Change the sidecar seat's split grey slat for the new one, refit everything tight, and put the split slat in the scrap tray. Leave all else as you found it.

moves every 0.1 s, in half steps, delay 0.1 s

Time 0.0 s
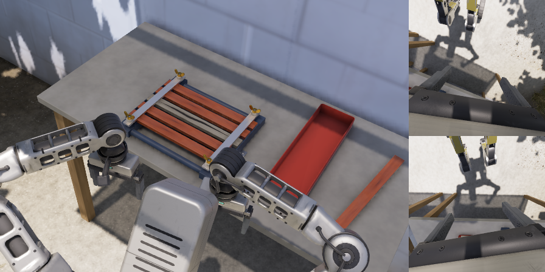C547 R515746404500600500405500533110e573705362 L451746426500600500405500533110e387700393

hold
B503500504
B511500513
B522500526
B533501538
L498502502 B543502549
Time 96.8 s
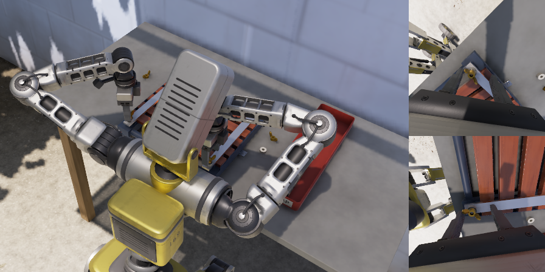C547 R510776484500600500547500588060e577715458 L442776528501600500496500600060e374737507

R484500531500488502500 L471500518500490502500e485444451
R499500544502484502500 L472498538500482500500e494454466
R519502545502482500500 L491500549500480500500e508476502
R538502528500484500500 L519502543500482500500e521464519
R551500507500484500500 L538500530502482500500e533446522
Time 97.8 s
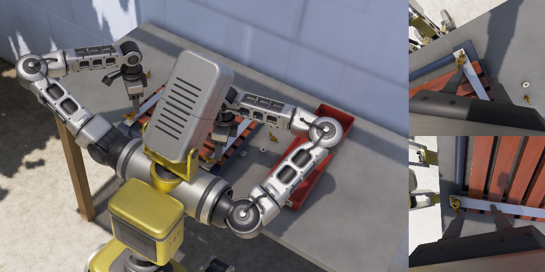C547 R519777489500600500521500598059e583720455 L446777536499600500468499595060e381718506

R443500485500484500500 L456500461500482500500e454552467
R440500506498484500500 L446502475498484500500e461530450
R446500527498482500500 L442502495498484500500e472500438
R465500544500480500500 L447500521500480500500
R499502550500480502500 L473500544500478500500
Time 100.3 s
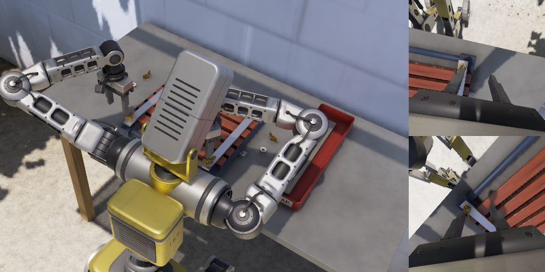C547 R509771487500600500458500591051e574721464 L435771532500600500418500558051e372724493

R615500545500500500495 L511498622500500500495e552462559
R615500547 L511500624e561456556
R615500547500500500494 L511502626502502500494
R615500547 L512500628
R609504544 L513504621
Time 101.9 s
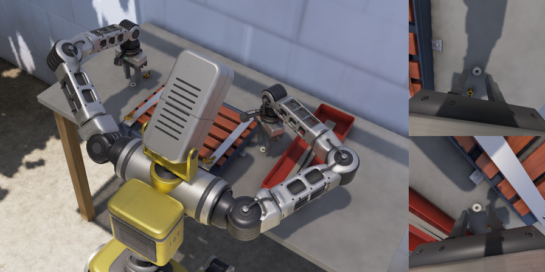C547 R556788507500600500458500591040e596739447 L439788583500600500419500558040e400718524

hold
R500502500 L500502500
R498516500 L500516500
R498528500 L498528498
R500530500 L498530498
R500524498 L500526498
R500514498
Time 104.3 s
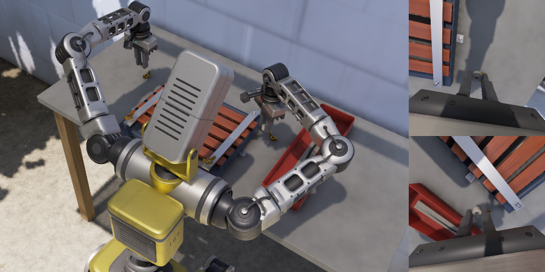C547 R554771513499600500458500591021e592733451 L452769583500600500419500558021e408711524

R482496597 L616502501e572520536
R483502589 L606502500e572516528
R486504575 L592502503e567514522
R491506553 L564502500e547514515
R496506530 L536504500e525512509
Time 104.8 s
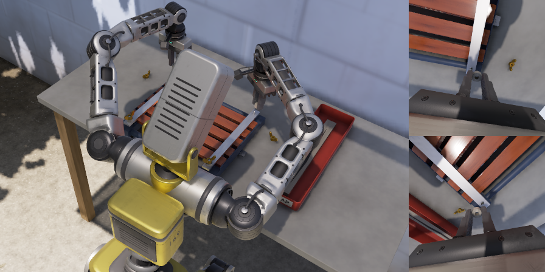C547 R550770536499600499458500591021e574731469 L480770583499600500419500558021e428714532

R499504514 L514502501
hold
hold
hold
hold
R496512498 L498512496
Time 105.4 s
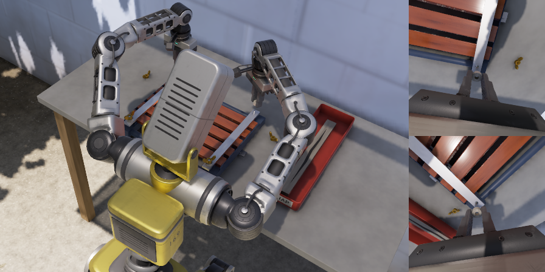C547 R550770539500600500458500591021e571731472 L483770584500600500419500558021e431716533

R494522498 L496524494
R496528498 L496528496
R498526498 L498526498
R500528498 L500526500
R500526500 L500528500
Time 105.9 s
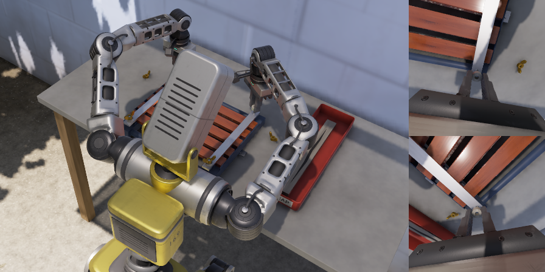C547 R549776538500600500458500591021e572734471 L483776583500600500419500558021e429717534

R500524500 L500524500
R500520500 L500520500
R500512500
L500504500
hold
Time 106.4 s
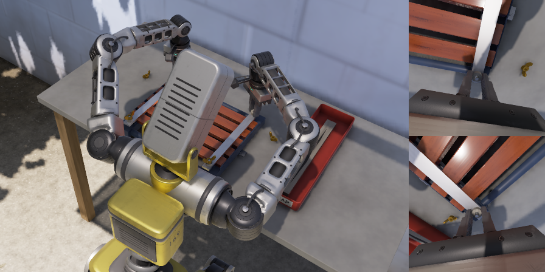C547 R549781538500600500458500591021e573737471 L483781583500600500419500558021e429719535

hold
R500500500500500500519 L500500500500500500519
hold
hold
hold
R500488500 L500492500
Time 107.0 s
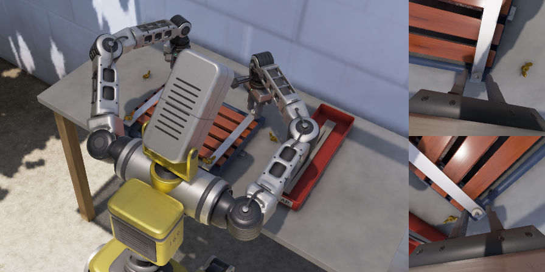C547 R549781538500600500458500591040e573737471 L483781583500600500419500558040e429719535

R500468500 L500478500
R506452496500514500500 L494460502
R515452483500540500500 L480446507
R526464472500564500500 L459454518500498500500
R532484466500580500500 L432478530
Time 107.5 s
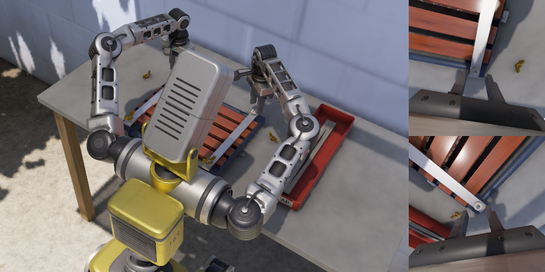C547 R550773537500600500471500596040e574732470 L481773583500600500419500558040e429717534

R534496466500588500503e536486464 L412498539500498500503
R536500464500590500500 L406502540500498500500
R538500462498590500500 L410504537500496500500
R536502464498590500500 L416510535
R532512468500582500500 L436526528
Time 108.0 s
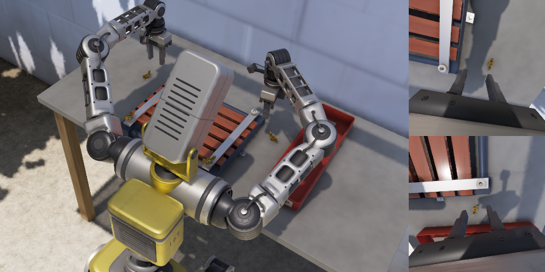C547 R560771527500600500548500588043e583729460 L459771593501600500417501556043e419719533

R526530472500568500500 L469542514
R519548481500546500500 L492552504
R508560492500520500500 L500556500
R502560498 L500548500
R500548500 L500536500
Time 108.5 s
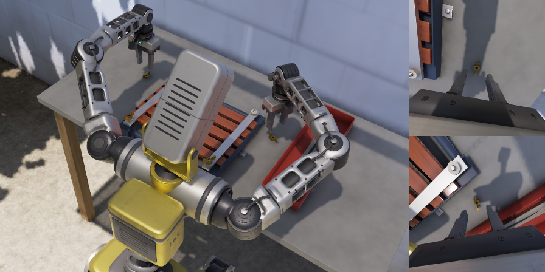C547 R566780521500600500586500552043e590733453 L450782596500600500417500556043e414724534

R500532500500500500500 L500522500
L500510500
hold
hold
hold
hold
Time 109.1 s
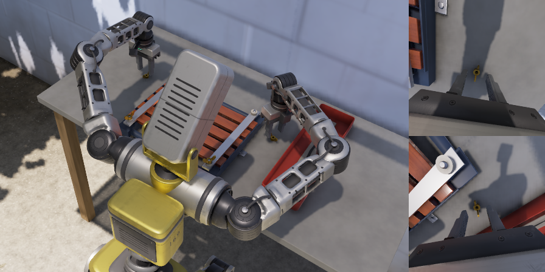C547 R566787521500600500586500552043e591736453 L450787596500600500417500556043e414726534

R498516500 L500516500
R498532500 L500530500500498500500
R500536500 L500536502
R498528498500502500500 L500528500
R498514498 L500516500
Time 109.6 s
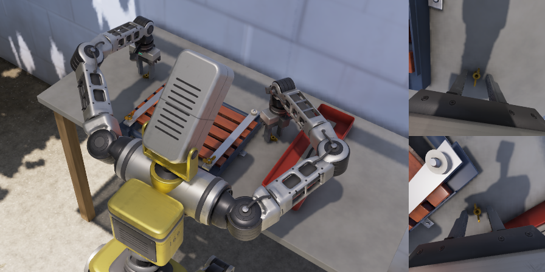C547 R565793521500600500586500552043e592739454 L450793597500600500416500555043e414728535

R500504500
hold
R500500500500500500460 L502500500500500500460
R500500500500500500460 L500500500500500500460
R500500500500500500460 L500500500500500500477
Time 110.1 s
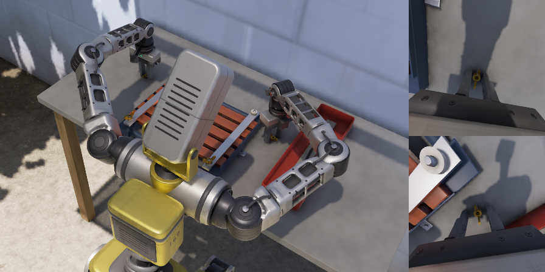C547 R565794521500600500586500551026e592739454 L450794597500600500416500555016e414729535

hold
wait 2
R500482500 L500476500
R500460500 L500450500
R500434500e492464498 L502424500
R498420502500498500500 L506412498
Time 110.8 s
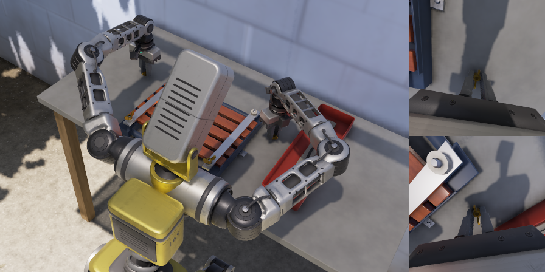C547 R565790521500600500586500551016e592738454 L450789597500600500416500555016e414727535

R489416511500486500500 L529414486500506500500
R477424523500472500500 L560432472500510502500
R461450544500450500500 L590462461500514502500
R445480559500430500500 L607488454500518500500
R444498561500428500500 L604502458500516498500
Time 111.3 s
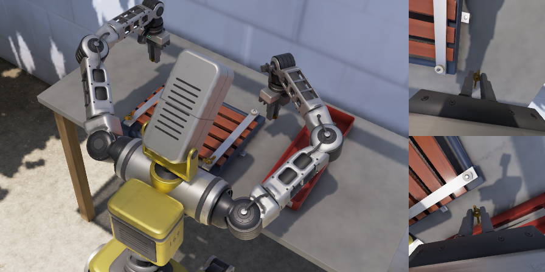C547 R560771526500600500573500568016e584729459 L462770591500600500420499560016e420718533

R451500553500438500500 L588504463498514498500
R466502536500460500500 L558502472
R479504521502478500500 L533504484500504500500
R490504509 L514502493
hold
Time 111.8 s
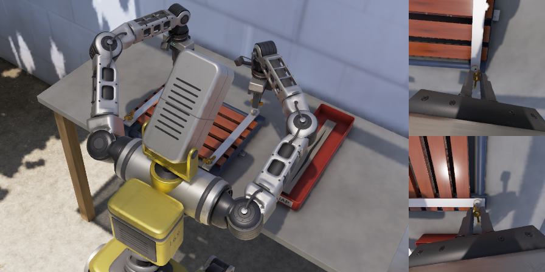C547 R549771538500600500534500594016e571730471 L482771583500600500427500568016e430716533

R500500500500500500500 L500500502
hold
hold
hold
R500512500 L498512500
